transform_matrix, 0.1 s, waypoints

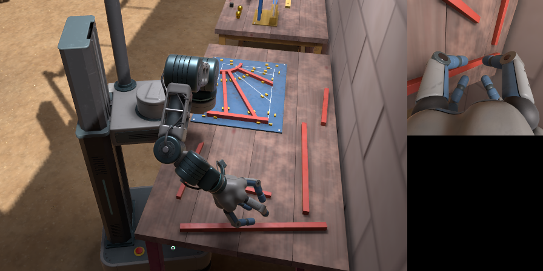R 333 -475 73, 69 -3 -72, 47 -74 48, 49, tips 0 -34 157, 34 0 157, 0 34 158, -35 0 158. Base. Camera 100 -1155 980, 9 74 -66, 99 -12 0
matrix: 0.546 0.472 0.692 0.333 0.675 -0.737 -0.030 -0.475 0.496 0.484 -0.721 0.073; gripper: 0.049; thumb: 0.000 -0.034 0.157; index: 0.034 0.000 0.157; middle: 0.000 0.034 0.158; ring: -0.035 0.000 0.158
base: 0.000 0.000 0.000

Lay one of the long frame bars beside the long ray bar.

matrix: 0.581 0.433 0.689 0.330 0.650 -0.757 -0.072 -0.491 0.490 0.490 -0.721 0.068; index: 0.035 0.000 0.157
